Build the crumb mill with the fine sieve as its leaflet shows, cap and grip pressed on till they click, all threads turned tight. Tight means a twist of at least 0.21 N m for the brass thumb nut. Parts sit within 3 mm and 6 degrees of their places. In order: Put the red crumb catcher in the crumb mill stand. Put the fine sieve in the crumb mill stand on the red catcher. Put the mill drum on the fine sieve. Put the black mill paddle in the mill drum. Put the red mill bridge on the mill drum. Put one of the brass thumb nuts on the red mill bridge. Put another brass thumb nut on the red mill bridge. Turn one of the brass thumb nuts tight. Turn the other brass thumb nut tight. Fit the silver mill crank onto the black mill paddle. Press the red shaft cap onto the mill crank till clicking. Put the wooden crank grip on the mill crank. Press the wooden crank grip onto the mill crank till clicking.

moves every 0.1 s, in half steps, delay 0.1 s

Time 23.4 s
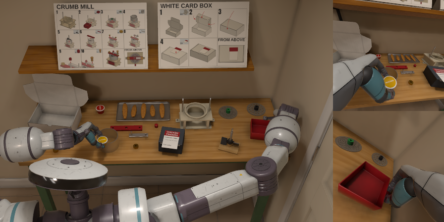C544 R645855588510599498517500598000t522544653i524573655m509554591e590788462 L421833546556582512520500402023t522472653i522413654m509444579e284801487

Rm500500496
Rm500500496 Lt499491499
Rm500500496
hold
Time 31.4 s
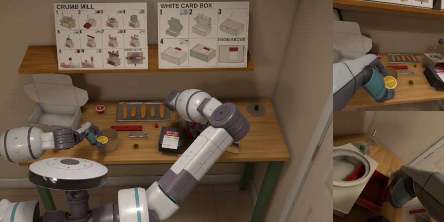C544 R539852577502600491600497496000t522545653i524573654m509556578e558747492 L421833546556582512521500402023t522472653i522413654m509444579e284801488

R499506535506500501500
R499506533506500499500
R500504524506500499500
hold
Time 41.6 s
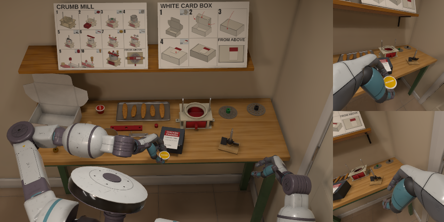C544 R605832500439570536551500586017t522531653i523584655m509554593e608860364 L499833522556582490482500402023t522472653i522413654m509444579e350801519

L495500503 B492490471
B496495486
hold
hold
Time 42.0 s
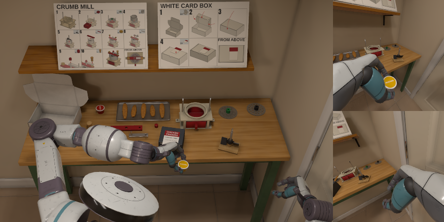C544 R620832479443570542559500581017t522531653i523584655m509554593e610860343 L517832511555582485473500404023t522472653i522413654m509444579e369800523

hold
hold
hold
hold
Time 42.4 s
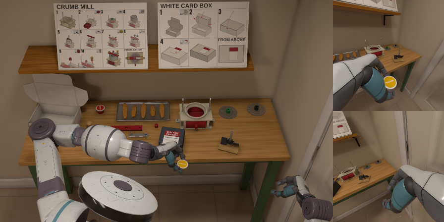C544 R619832480443571542559500581017t522531653i523584655m509554593e610860344 L516833512555582485473500404023t521472653i522413654m509444579e368800523

hold
hold
hold
hold
L506502518500498500500
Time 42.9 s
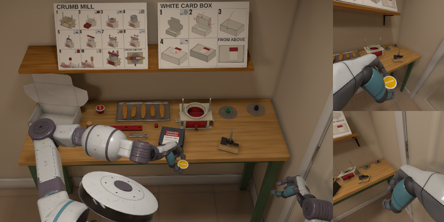C544 R619832480443571542559500581017t522531653i523584655m509554593e610860344 L516832511555582485473500404023t521472653i522413654m509444579e368800523

L511506542500494500500
L520512567500490500500e514506505
L525514584500488500500e518508507
L526516593502488499500e525512507
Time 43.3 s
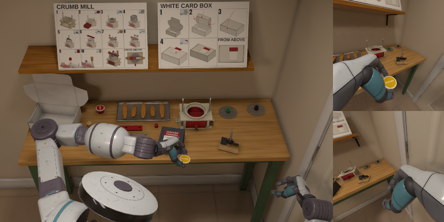C544 R619832480443571542559500581017t522531653i523584655m509554593e610860344 L519834522556582488478500402023t521472653i522413654m509444579e370802524

L529516596502486499500e529512509
L529514596502486499500e532508509
L529516596502486499500e532510509
L527516597503486498500e532512509
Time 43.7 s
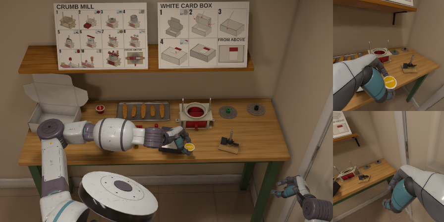C544 R619832480443571542559500581017t522531653i523584655m509554593e610860344 L525838543556582493487500401023t521472653i522413654m509444579e376804525

L527518597504484499500e537512510
L526522595503484500500e540512510
L526524595502486499500e542514509
L521534589502486499500e538520507
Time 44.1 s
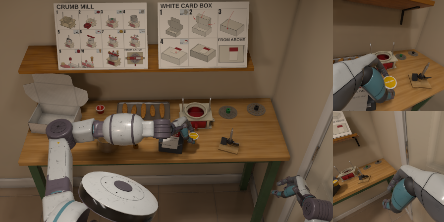C544 R619832480443571542559500581017t522531653i523584655m509554593e610860344 L531842565557582500498501400023t521472653i522413654m509444579e384806528

L517542577503488498500e534522505
L511548552503492498500
L506548528502494499500
L503546510
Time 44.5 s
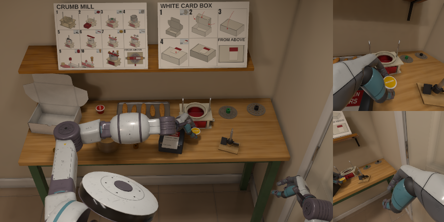C544 R619832480443571542559500581017t522531653i523584655m509554593e610860344 L534852579557582504504502400023t521472653i522413654m509444579e390810529

L501540502
L499524498
L497510500
hold
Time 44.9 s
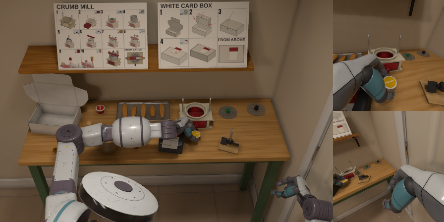C544 R619832479443571542559500581017t522531653i523584655m509554593e610860344 L534858580556582505505502400023t521472653i522413654m509444578e392815529

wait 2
L497510500
L498512501
L498500501500500500500
L497500500500500497500
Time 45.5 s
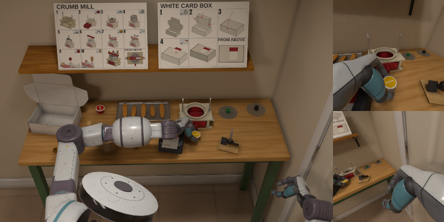C544 R619832479443571542559500581017t522531653i523584655m509554593e610860344 L534858580555583505506502400023t521472653i522413654m509444577e392815529

L498502501
hold
hold
hold
L500500500500500500500
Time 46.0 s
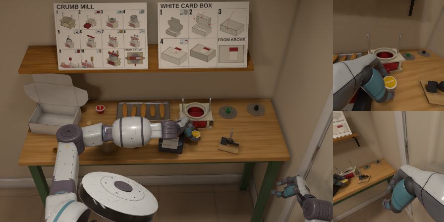C544 R619832479443571542559500581017t522531653i523584655m509554593e610860344 L534858580556583505506503400023t521472653i522413654m509444578e392815529

hold
hold
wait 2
L500500500500500500500
hold
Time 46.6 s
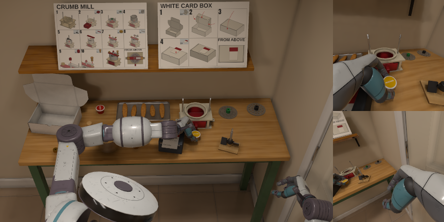C544 R619832480443571542559500581017t522531653i523584655m509554593e610860344 L534858580555583506506503400023t521472653i522413654m509444579e392815529

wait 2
Lt500494499i501506499
L497502500499500496500t500499500i500502500
L496502501t500501500i500499500
hold
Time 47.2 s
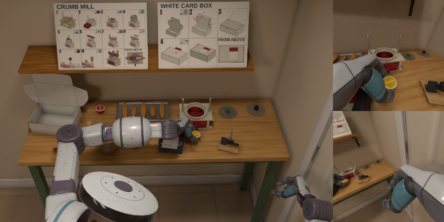C544 R619832479443571542559500581017t522531653i523584655m509554593e610860344 L534858580556583505506503400024t521473653i522413655m509444579e392815529

L498502501500500497500t500501500i500499500
Li500499500
Lt500504500i499496500
Lt500508500i499492500m500502504
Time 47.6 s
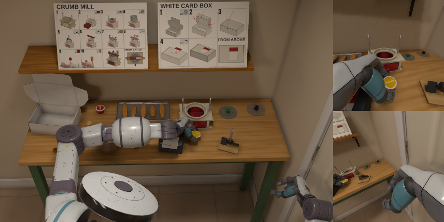C544 R619832479443571542559500581017t522531653i523584655m509554593e610860344 L534857580557582505506503400026t521474653i522411655m509444579e392816528

Lt500510500i499490500m500503507
Lm500501513
Lt500504500m499500512
Lm499499510
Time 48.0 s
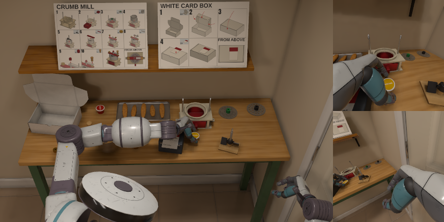C544 R619832480443571542559500581017t522531653i523584655m509554593e610860344 L534857580557582506506503400040t521484653i521401655m509447588e392815528

L498502501m499498509
Lm500499502
Lm500500499
hold
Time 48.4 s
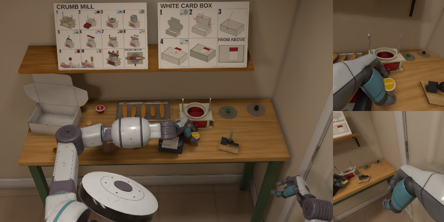C544 R619832480443571542559500581017t522531653i523584655m509554593e610860344 L534858580557582506506503400042t521485653i521400655m508445597e391816528

Lm500500497
hold
hold
L500484500
L500468500
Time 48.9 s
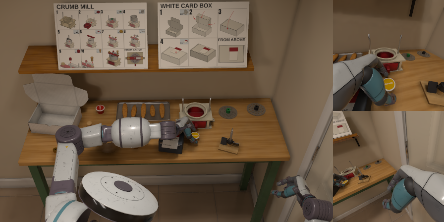C544 R619832480443571542559500581017t522531653i523584655m509554593e610860344 L534858580557582506506503400042t521485653i521400655m508445593e391816528

L500460500
L502460499500498500500e504476502
L508460497503488500500e521472505
L514464495505478504500
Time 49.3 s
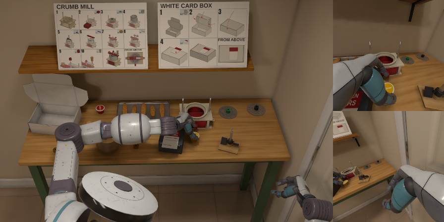C544 R619832480443571542559500581017t522531653i523584655m509554593e610860344 L534849580557582507508503400042t521485653i521400655m508445593e392812529

L520478493508470504500
L523490491510464503500
L523500491510462503500e574494505
L524504495508462504500e581494502
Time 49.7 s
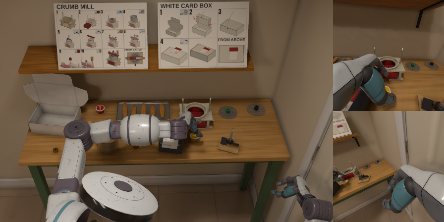C544 R619832480443571542559500581017t522531653i523584655m509554593e610860344 L538845579552582524530509405042t521485653i521400655m508445593e402809530

L524510499508464504500e582500499
L522516503508466504500e582504497
L516524515508470504500e568510494
L513528525507480502500e548512494
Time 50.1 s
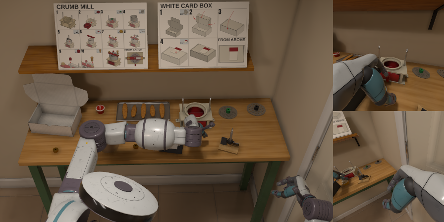C544 R619832479443571541559500581017t522531653i523584655m509554593e610860344 L542847580542581541553514416042t521485653i521400655m508445593e418809530

L506528528504490502500
L499520523501496502500
L500510513
hold
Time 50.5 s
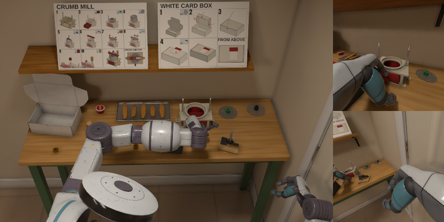C544 R619832480443571542559500581017t522531653i523584655m509554593e610860344 L542852586538581545559517421042t521485653i521400655m508445593e425812529

hold
hold
hold
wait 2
R497504520t500496501i499504500 L498488487
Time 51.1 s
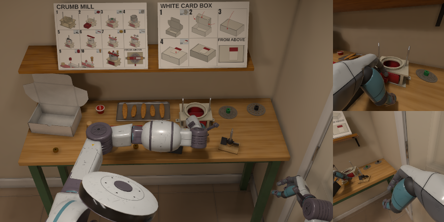C544 R619832480443571542559500581017t522531653i523584655m509554593e610860344 L543852586538580545559517421042t521485653i521400655m508445593e425812529

R493506545501500502500t500495501i499505500 L493476473
R488508571501502502500t500496500 L475464469500500497500e471482504
R483512592503504500500 L451460474499500496500e445480506
R481512601504502502500 L425458483498500494500e422484505
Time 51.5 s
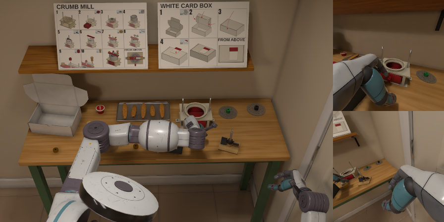C544 R617834491442570542559501581024t521527653i522589655m509554593e614856348 L539846581539580546559517421042t521485653i521400655m508445593e422810530

R480510604504502502500e530460557 L405464493497500492500e401488504
R483510597504504502500e522474563 L404470499497500492500e396492497
R485510591504504502500 L410476502498502494500e401496494
R486512592504504502500 L408480503498502494500e402496488
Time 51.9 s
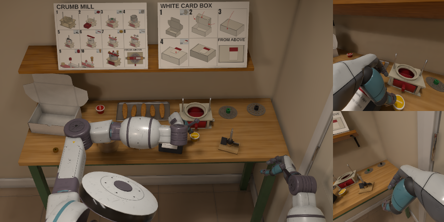C544 R613836513441568543560500580024t521527653i522589655m509554593e620847361 L520838579544578545560512421042t521485653i521400655m508445593e402807530

R485514601504504502500 L400484507497500492500e393498482
R481512606506502501500 L395486506497500492500e388500476
R478512608504502502500 L392492505497500492500e386504470
R480512607504504502500 L392492505498500491500e387504462
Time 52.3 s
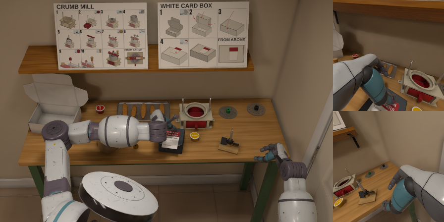C544 R610838534440566546560500580024t521527653i522589655m509554593e618854382 L498835579548576544560508420042t521485653i521400655m508445593e379807526

R481514606504504502500 L392494505500500493500e388506456
R481512606 L394496504498502494500e390502449
R481514606504502502500 L394502504498502494500e390502442
R481510606506504501500 L396496507498500491500e398500439
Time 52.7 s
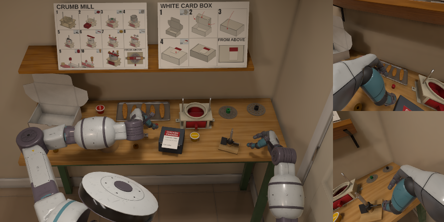C544 R606841557439564547561499579024t521527653i522589655m509554593e612859405 L475834580552574543560504420042t521485653i521400655m508445593e355808517

R481514606504504502500 L399498505498500491500e405500436
R480514607504504502500 L414498504e419498441
R481514606 L435498503499502496500e443496453
R481516606504504502500 L464500502
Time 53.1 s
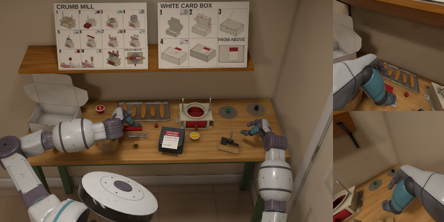C544 R602844580439562549562499578024t521527653i522589655m509554593e604859426 L455833581556571542560501420042t521485653i521400655m508445593e334808504

R481516606504504502500 L486500501
R481516606506504501500
R481516601
R481516586503504500500
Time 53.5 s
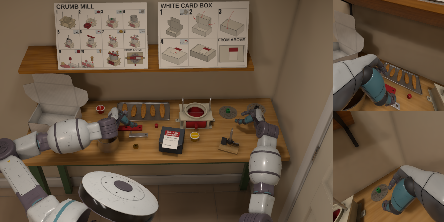C544 R599847603438559551563498578024t521527653i522589655m509554593e593855446 L452833581557571542559500420042t521485653i521400655m508445593e329808500

R485512563
R492508536
hold
hold
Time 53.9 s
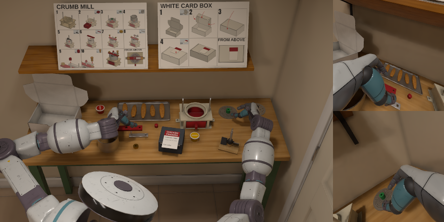C544 R596849615438559552563498577024t521527653i522589655m509554593e584849458 L451833582557571542559500420042t521485653i521400655m508445593e330808500

R500502500
hold
hold
hold
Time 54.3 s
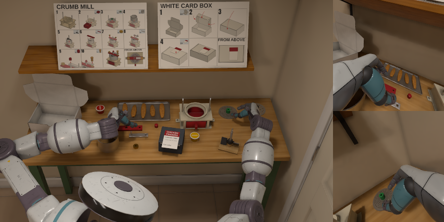C544 R596849615439559553564498577024t521527653i522589655m509554593e584849458 L452833581557571542559500420042t521485653i521400655m508445593e330808500

hold
R496504515501500502500
R489512533
R481524549501502502500
R478532554
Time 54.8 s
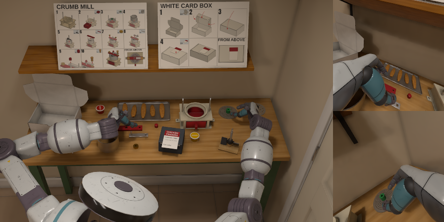C544 R595850618438558553564498577024t521527653i522589655m509554593e582848461 L452833581557571542559500420042t521485653i521400655m508445593e330808500

R475536541
R479530525
R483526515
R488518511
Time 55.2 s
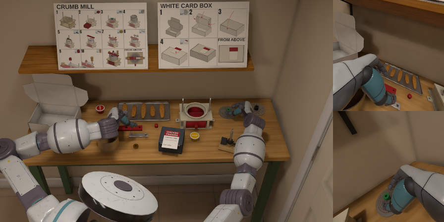C544 R590857627438557554564498577024t521527653i522589655m509554593e574845469 L451833582557571542559500420042t521485653i521400655m508445593e330808500

R495510506
R497502502
hold
hold
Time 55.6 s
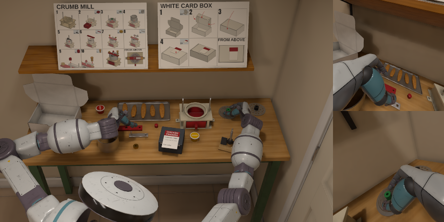C544 R589860629438558554565498576024t521527653i522589655m509554593e572845470 L452833581557571542559500420042t521485653i521400655m508445593e330808500

Rt500502500i500498500
Rt500506500i501495500
Rt500505500i501495500
Rt500504500i501495500
Rt500503500i500495500
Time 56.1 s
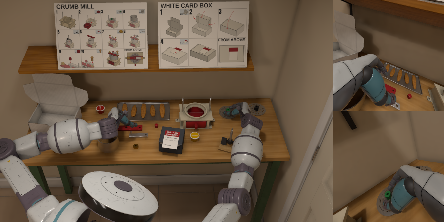C544 R589860628439558554565498576018t522531653i523585655m509554593e572845470 L452833581557571542559500420042t521485653i521400655m508445593e330808500

Rt500503500i500495500
Ri500495500
Rt500503500i501495500
Rt500503500i501495500
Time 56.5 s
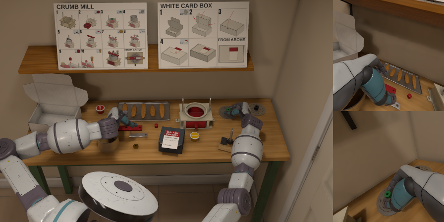C544 R589860628439558554565498576013t522534653i523580655m509554593e572845470 L452833581557571542559500420042t521485653i521400655m508445593e330808500

Rt500504500i501495500
Rt500502499i500497499
Rt500508498i501491497m500500497
Rt501515496i502485495m500499496
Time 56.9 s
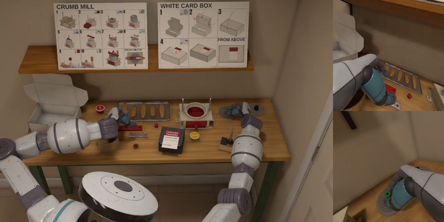C544 R589860628439558554565498576009t522536653i524577655m509554593e572845470 L452833581557571542559500420042t521485653i521400655m508445593e330808500

Rt502517495i503484494
R500500500i503484495m500500496
Rt502517496m500500496
Rt501516496i502484495m500500496
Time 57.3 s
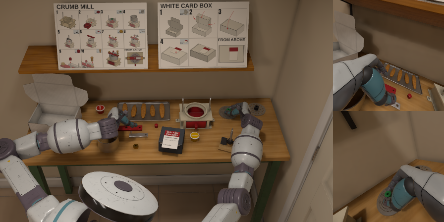C544 R589860628439558554565498576007t522538652i524575654m509554588e572845470 L452833581557571542559500420042t521485653i521400655m508445593e330808500

Rm500500496
hold
R500498500m500500496
R500486500
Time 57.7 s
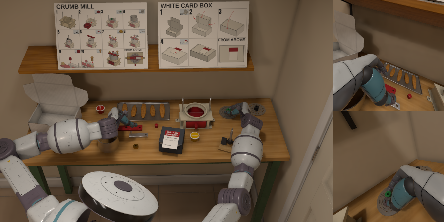C544 R589860628438558554565498576007t522538653i524575655m509554583e572845470 L452833581557571542559500420042t521485653i521400655m508445593e330808500

R499468498m500500497
R496442491503502500500
R491420482501504502500t503516496m500501498e532496479
R486408471500506500500
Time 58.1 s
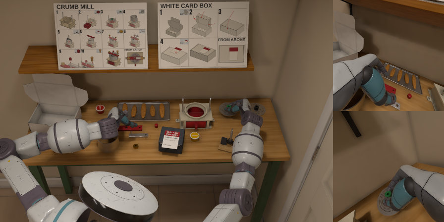C544 R588851627439557555566497575006t521538653i524575655m509554580e574845469 L452833582557571542559500420042t521485653i521400655m508445593e330808500

R478400464500508500500
R472404459498508501500
R469404458498508501500
R459410458500508500500
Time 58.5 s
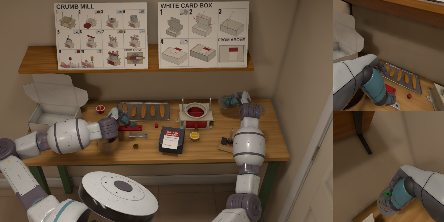C544 R583830619443557559570498571007t521538653i524575655m509555579e582845463 L452833581557571542559500419042t521485653i521400655m508445593e329807500

R450420460500508500500
R434438464500510500500
R417456469500510500500e496508501
R403476473500510500500e486516505
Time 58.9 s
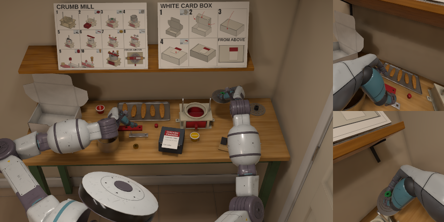C544 R571814611448557564576497565007t521538653i524575655m509555579e584846461 L452833581557571542559500419042t521485653i521400655m508445593e329807500

R395490476500510500500e476522511
R396508480500510500500
R407524485499510498500
R429546495497510500500
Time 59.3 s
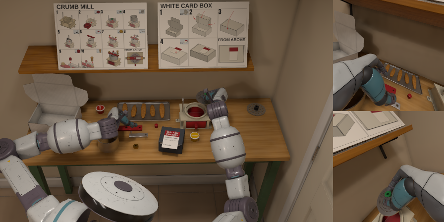C544 R550813606453556568581496558007t521538653i524575655m509555579e579851462 L451833581557571542559500420042t521485653i521400655m508445593e330808500

R454562504498508501500
R473580517498508501500e475536496
R488590524498510501500e476534495
R495574524498508501500
